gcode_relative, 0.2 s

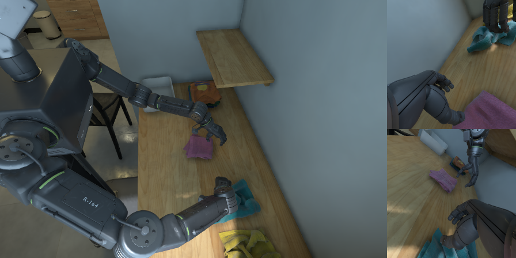R 569 -182 72, 0 0 -100, 28 96 0, 34, tips 13 16 104, 18 63 105, 3 63 105, -10 63 102, -23 64 92. L 606 59 81, -1 0 -100, -91 42 0, 52, tips 12 -7 104, 18 -72 106, 4 -72 105, -11 -72 102, -23 -74 92. Base. Camera 417 -461 864, 9 62 -78, 99 -13 2

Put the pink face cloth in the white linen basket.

T1 G91 G1 X0.0 Y0.0 Z0.0 A0.0 B0.0 C0.0 S33.4
T2 G91 G1 X-9.9 Y4.6 Z-4.6 A0.0 B0.0 C3.6 S52.0
